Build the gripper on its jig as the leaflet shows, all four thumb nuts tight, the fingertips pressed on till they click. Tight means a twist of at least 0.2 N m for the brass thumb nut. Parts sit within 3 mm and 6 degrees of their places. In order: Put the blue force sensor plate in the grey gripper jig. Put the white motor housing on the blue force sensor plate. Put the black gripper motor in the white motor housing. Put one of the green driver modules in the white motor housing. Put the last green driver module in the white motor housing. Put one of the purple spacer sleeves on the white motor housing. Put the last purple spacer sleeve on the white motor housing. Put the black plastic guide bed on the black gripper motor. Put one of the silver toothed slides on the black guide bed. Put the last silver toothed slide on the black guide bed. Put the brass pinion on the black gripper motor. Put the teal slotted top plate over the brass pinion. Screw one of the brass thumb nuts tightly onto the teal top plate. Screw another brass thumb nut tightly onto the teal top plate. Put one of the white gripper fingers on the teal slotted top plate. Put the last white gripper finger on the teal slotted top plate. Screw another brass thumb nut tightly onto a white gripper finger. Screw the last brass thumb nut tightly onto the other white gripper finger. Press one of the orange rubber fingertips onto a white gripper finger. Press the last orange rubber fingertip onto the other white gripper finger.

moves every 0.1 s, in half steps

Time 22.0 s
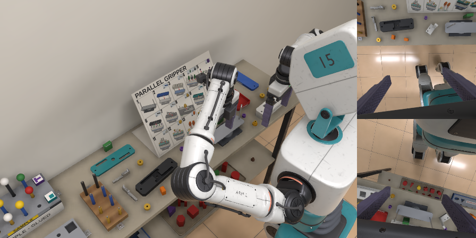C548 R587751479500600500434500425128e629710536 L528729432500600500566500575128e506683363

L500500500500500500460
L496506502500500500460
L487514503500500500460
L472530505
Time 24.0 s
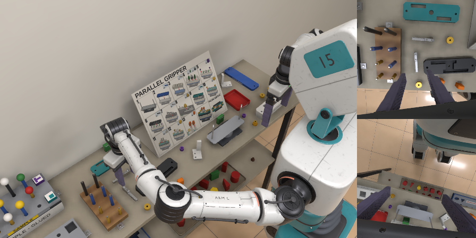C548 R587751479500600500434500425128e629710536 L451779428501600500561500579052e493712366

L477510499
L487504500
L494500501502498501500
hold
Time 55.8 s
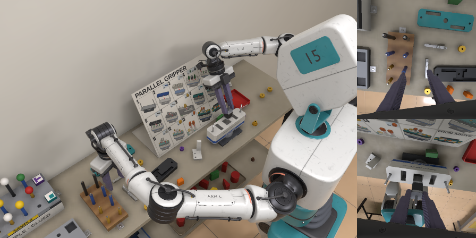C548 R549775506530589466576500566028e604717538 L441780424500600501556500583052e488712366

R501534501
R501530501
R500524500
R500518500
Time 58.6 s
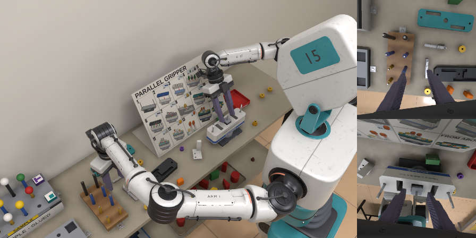C548 R550784506530589466576500566052e604722539 L441780424500600501556500583052e488712366

R496456507504500504500
R491466519512502508500
R487472534520504516500
R481476547528506523500
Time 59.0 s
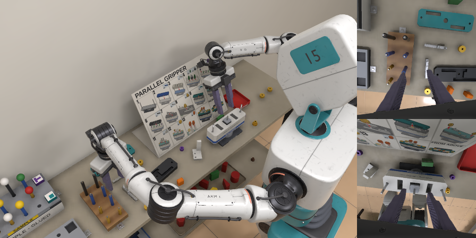C548 R547777512521595476577500564052e606717539 L441780424500600501556499583052e488712366

R477476555531506526500
R477480555529506524500
R481482547525506520500
R485486540519504515500
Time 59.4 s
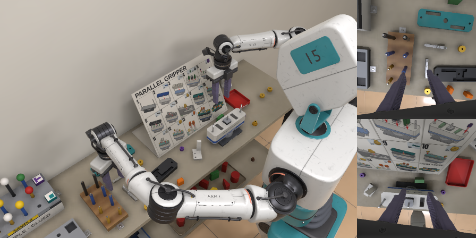C548 R543772523504600495580500560052e613711541 L441780424500600501556500583052e488712366

R487488532513502509500e516484501
R492492523506502505500
R495494514503500503500
hold
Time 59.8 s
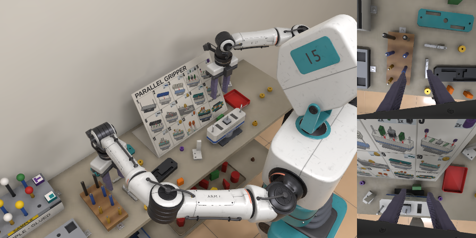C548 R541771527500600499580500560052e615709541 L441780424500600501556500583052e488712366

hold
hold
B502500495
B508500482
L500500503 B517499464
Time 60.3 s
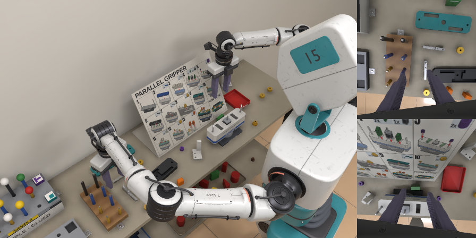C548 R543770529500600500581500558052e616709542 L440780429500600501558499581052e486712369

R502502504 B524499449
L499502507 B527499441
R502500501500502500500 B527499441
B524499448
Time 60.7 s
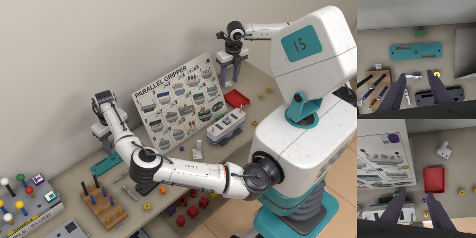C548 R555771547500600500590500543052e630709547 L437780465500600501571499571052e473712399

R500500500 B518499461
B510499479
R499498497 L500498496
R497498496 L499498493
